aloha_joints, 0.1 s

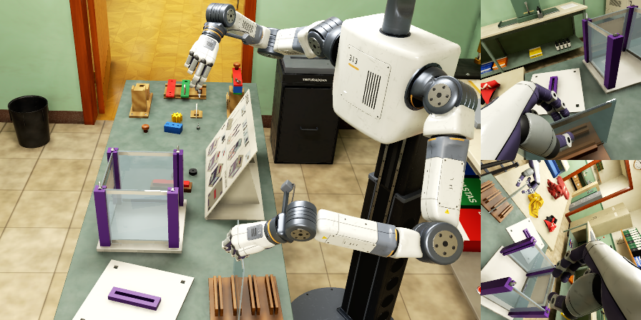R joints -20 64 43 127 92 -71 -42, 429 -380 424, 42 -10 -90, 52 84 15, 22, tips 15 28 124, 24 65 125, 6 66 125, -10 41 66, -21 39 59. L joints 27 31 -34 97 59 -58 10, 549 86 195, -14 -41 -90, -88 46 -8, 22, tips 15 -29 125, 24 -65 126, 6 -65 125, -10 -40 66, -21 -39 59. Torso joints 860. Base. Camera 1145 944 1134, -47 -70 -54, -85 53 5
[0.468, 0.537, -0.591, 1.698, 1.023, -1.018, 0.183, 0.22, 0.015, -0.029, 0.125, 0.024, -0.065, 0.126, 0.006, -0.065, 0.125, -0.010, -0.040, 0.066, -0.021, -0.039, 0.059, -0.342, 1.123, 0.751, 2.221, 1.598, -1.235, -0.742, 0.23, 0.015, 0.028, 0.124, 0.024, 0.065, 0.125, 0.006, 0.066, 0.125, -0.010, 0.041, 0.066, -0.021, 0.039, 0.059, 0.860, 0.000, 0.000, 0.000]

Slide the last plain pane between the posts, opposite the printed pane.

[0.468, 0.537, -0.591, 1.697, 1.023, -1.018, 0.183, 0.11, 0.015, -0.035, 0.125, 0.024, -0.059, 0.126, 0.006, -0.060, 0.125, -0.010, -0.040, 0.066, -0.021, -0.039, 0.060, -0.342, 1.123, 0.751, 2.220, 1.598, -1.235, -0.742, 0.23, 0.015, 0.027, 0.125, 0.024, 0.065, 0.125, 0.006, 0.066, 0.125, -0.010, 0.041, 0.065, -0.021, 0.039, 0.059, 0.860, 0.000, 0.000, 0.001]
